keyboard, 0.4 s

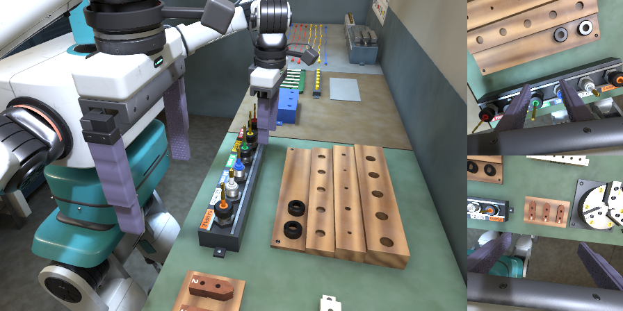R -97 253 313, 0 100 0, -25 0 -97, 128. L 72 400 675, 0 100 0, -37 0 -93, 55. Base. Camera 581, -1 57 82, 100 2 0

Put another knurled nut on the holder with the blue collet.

L> d30 f49 s41 q17
